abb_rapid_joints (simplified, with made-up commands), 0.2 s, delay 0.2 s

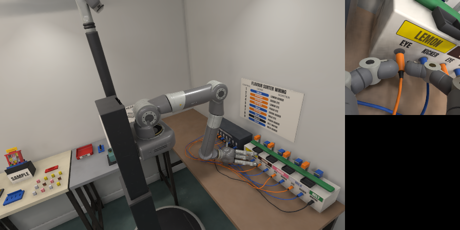R joints 8 82 0 116 44 -105 97, 606 -133 45, 88 -32 -35, -13 -87 47, 7, tips 0 -18 158, 30 94 176, 0 13 160, -30 101 174. Torso joints 924. Base. Camera -148 -779 882, 36 82 -45, 88 -46 -14
MoveAbsJ [8.2,81.6,-0.3,116.3,44.0,-105.5,97.2], v10, fine, tool0;
g_MoveTo 7.3;
Set_thumb [0.0,-17.8,158.1];
Set_index [30.3,94.3,175.9];
Set_middle [0.0,12.9,160.5];
Set_ring [-30.3,100.6,174.3];
Set_torso [924.0];
Set_base [0.0,0.0,0.0];

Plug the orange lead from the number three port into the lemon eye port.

MoveAbsJ [6.8,78.5,-0.7,119.1,43.0,-95.7,92.2], v80, fine, tool0;
g_MoveTo 13.4;
Set_thumb [0.0,-19.8,158.1];
Set_index [30.3,115.7,164.4];
Set_middle [0.0,16.1,160.6];
Set_ring [-30.3,113.6,165.3];
Set_base [-0.1,0.0,0.0];
